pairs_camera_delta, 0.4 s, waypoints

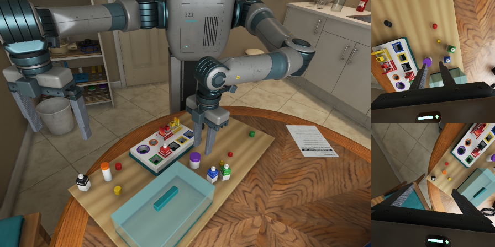R -317 16 564, -3 79 62, 98 14 -13, 128. L 55 75 719, -3 78 62, 67 48 -57, 40. Camera 1382, 3 -79 -61

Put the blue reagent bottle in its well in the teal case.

R: position x=+0 y=+0 z=+0 | L: position x=+36 y=+44 z=-22 rotation rx=-0.7 ry=+1.9 rz=+1.0
